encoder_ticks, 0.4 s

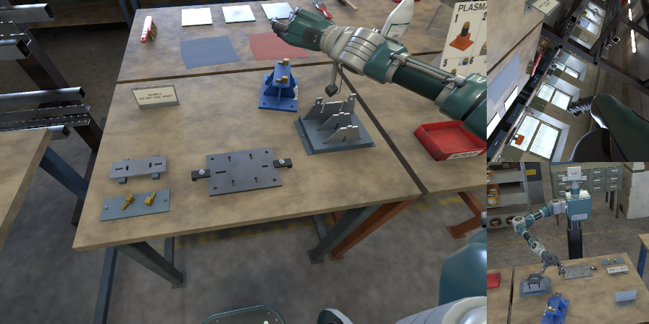R joints 84 61 -88 87 37 0 -30, 749 -268 269, 97 -19 -15, 21 97 9, 96, tips 15 -12 123, 23 106 124, 6 106 125, -10 40 66, -21 39 60. Torso joints 723. Base. Head -10 54. Camera 126 -17 555, 58 -10 -81, -17 -99 0
3003,2743,1048,3038,2465,2045,1705,96,15,-12,123,23,106,124,6,106,125,-10,40,66,-21,39,60,723,0,0,2048,1937,2661

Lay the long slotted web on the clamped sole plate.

2956,2755,1155,3006,2623,1749,1923,96,15,-12,123,23,106,124,6,106,125,-10,40,66,-21,39,60,723,0,0,2048,1938,2661
